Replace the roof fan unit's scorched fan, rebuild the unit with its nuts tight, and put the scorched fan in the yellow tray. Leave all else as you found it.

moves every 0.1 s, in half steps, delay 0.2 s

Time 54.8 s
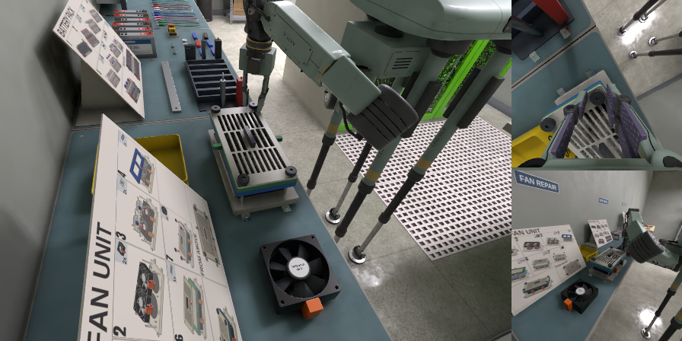C544 R508598420500600500590500456032e566564356

R500500500501626502500e497506499
R500502500500628500500e504496501
R500500500500626500500e497504499
R500500500500628500500e491512497
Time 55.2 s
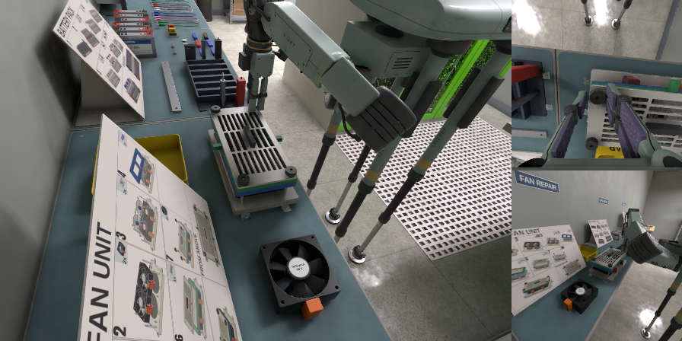C544 R508598420500600500521500402032e566564356

R498500501500618500500e479526494
R500500500500576500500
R500500500500532500500
hold
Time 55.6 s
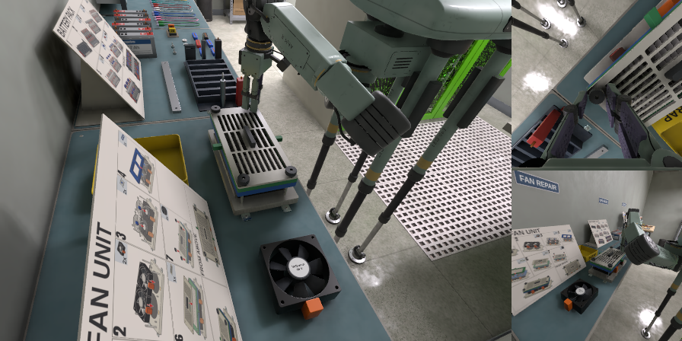C544 R508598420500600500447500415032e563568355

hold
R500500500500450500487e526464508
R500500500500400500500
R502498499500376500500e559420525
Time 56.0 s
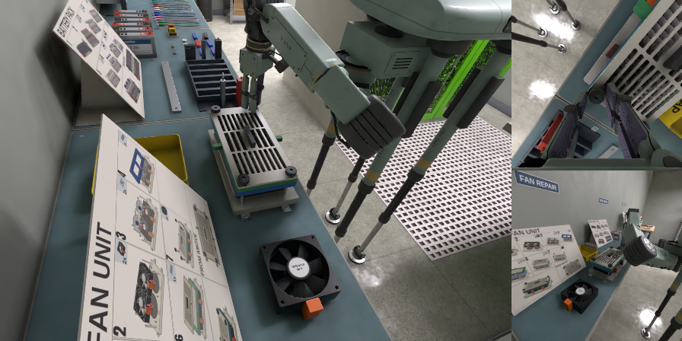C544 R508598420500600500455500411031e564567355

R500500500500374500500e545438523
R500500500500372500500e524464515
R500500500500374500500e508486506
R500498500500374500500e497502499
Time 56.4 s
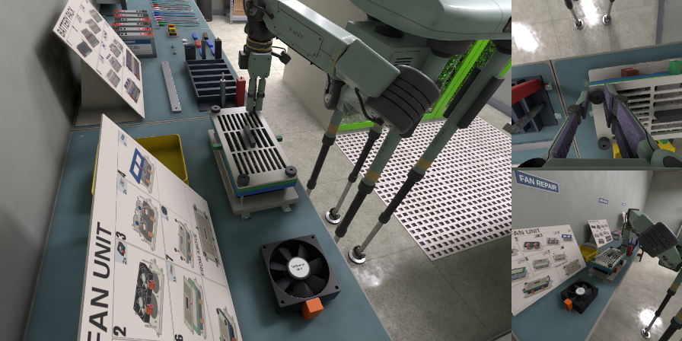C544 R508598420500600500540500409023e573554360

R501498502500372500500e497502499
R499498503500374500500e501496502
R499498503500372500500e503492503
R499500503501372502500e500502500
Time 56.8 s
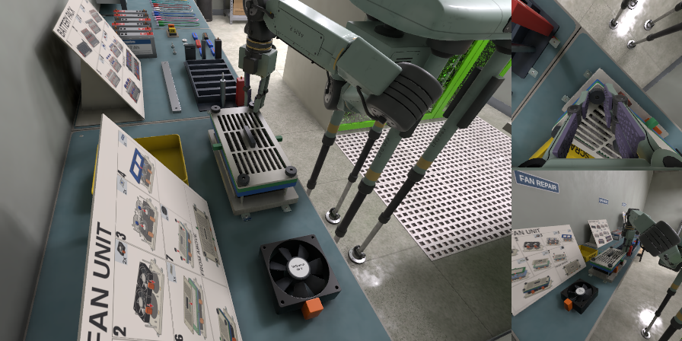C544 R508598419500600499596499474023e573554360

R499500503503374501500e499508496
R499500503503372501500e499504498
R497500503501374502500e500500500
R497498503501372502500e498500501
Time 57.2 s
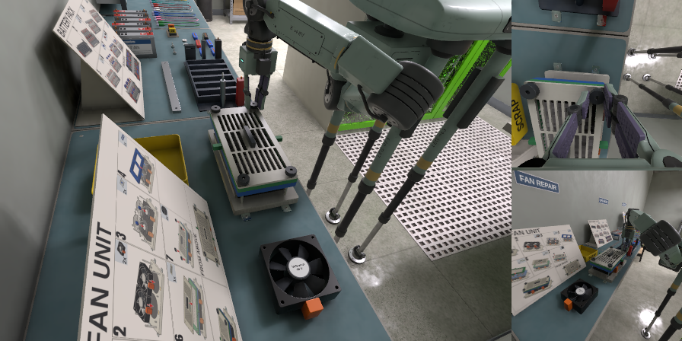C544 R509598419501600500581500558023e574554360

R497498503501374502500e495506497
R497498503501372502500e497504497
R497498503501370502500e500502500
R494498502501372502500e503496503
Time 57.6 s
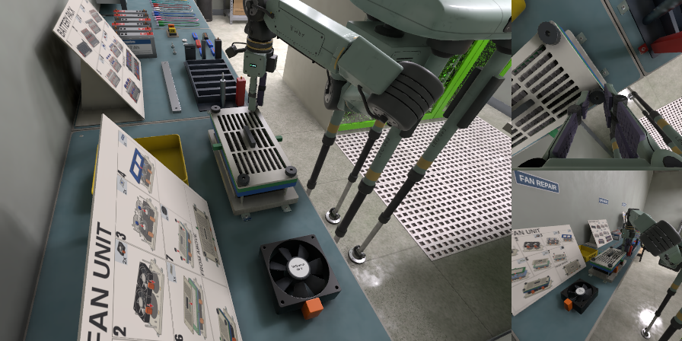C544 R509598419501600500506500600023e573554359

R494498502501374502500e497502499
R494498502501372502500e496502499
R494498502499372503500e500498500
R496498501499372503500e504492505
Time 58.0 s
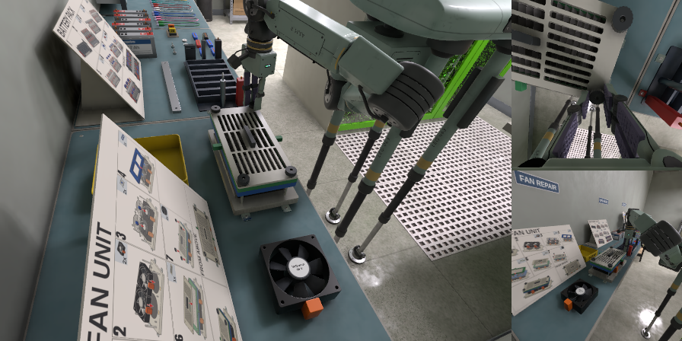C544 R509598420501600500434500575023e574554360

R496498499500372500500e506490504
R496498499500372500500e512480511
R496498499500380500500e509486508
R496498499498420501500e501496502
